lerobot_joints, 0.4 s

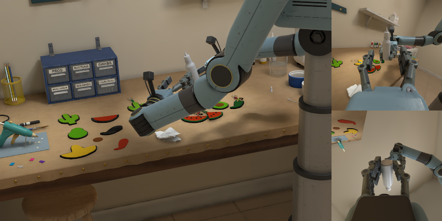R joints 1 5 78 83 -74 92, 422 -64 194, 26 94 -24, -94 30 16, 29. L joints 21 0 40 101 -96 72, 433 20 238, 1 -98 22, -98 4 18, 65. Torso joints 627. Camera -350 1433 815, 47 -79 -39, -87 -49 -6
{"right_j1.pos": 1.3, "right_j2.pos": 4.8, "right_j3.pos": 78.1, "right_j4.pos": 83.3, "right_j5.pos": -73.7, "right_j6.pos": 92.3, "right_grip.pos": 28, "left_j1.pos": 20.7, "left_j2.pos": 0.2, "left_j3.pos": 40.3, "left_j4.pos": 101.4, "left_j5.pos": -96.0, "left_j6.pos": 72.2, "left_grip.pos": 63, "t1.pos": 626.5}

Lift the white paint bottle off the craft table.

{"right_j1.pos": 2.0, "right_j2.pos": 0.7, "right_j3.pos": 75.4, "right_j4.pos": 87.0, "right_j5.pos": -73.2, "right_j6.pos": 88.0, "right_grip.pos": 22, "left_j1.pos": 20.7, "left_j2.pos": 0.2, "left_j3.pos": 40.2, "left_j4.pos": 101.4, "left_j5.pos": -96.1, "left_j6.pos": 72.2, "left_grip.pos": 62, "t1.pos": 626.6}
